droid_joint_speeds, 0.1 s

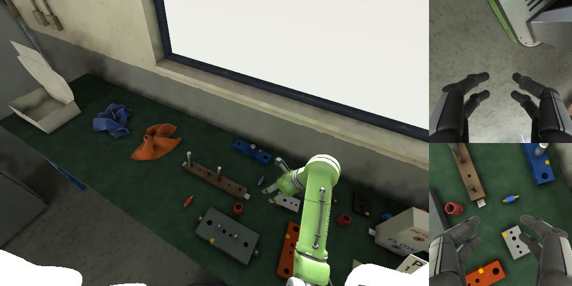R joints 15 -21 41 97 64 -130 88, 462 -228 961, 29 21 -93, 63 -77 2, 70, tips 18 -43 147, 18 43 147, -18 42 147, -18 -42 147. L joints 99 -14 9 49 141 52 137, -23 365 574, -31 -1 -95, -60 -78 20, 39, tips 18 28 147, 18 -28 146, -18 -28 146, -18 28 147. Torso joints 804. Base. Head 0 50. Camera 107 1 1646, 64 0 -77, 0 -100 0

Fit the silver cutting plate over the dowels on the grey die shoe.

[-0.01, 0.24, -0.05, -0.33, -0.06, -0.34, -0.33, 0.44, 0.000, 0.000, 0.000, 0.000, 0.000, 0.000, 0.000, 0.000, 0.000, 0.000, 0.000, 0.000, 0.01, 0.01, 0.00, -0.01, 0.00, 0.00, -0.01, 0.68, 0.000, 0.000, 0.000, 0.000, 0.000, 0.000, 0.000, 0.000, 0.000, 0.000, 0.000, 0.000, 0.000, 0.000, 0.000, 0.00, 0.00, 0.00]
